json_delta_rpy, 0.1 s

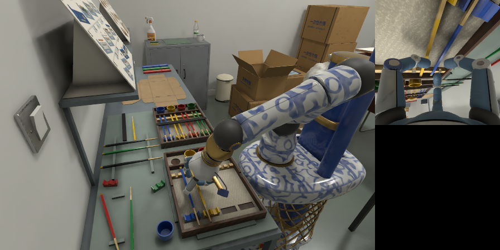R 479 137 57, 27 -31 -91, 93 -16 33, 29, tips 0 -23 133, 19 11 132, -19 11 132. Base. Camera 606 573 569, -21 -81 -54, -97 26 0

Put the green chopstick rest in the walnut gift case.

{"arm": {"position": {"x": 14.2, "y": -7.1, "z": 1.8}, "rotation": {"roll": 3.9, "pitch": -0.3, "yaw": -6.5}, "grip": 0.24}}
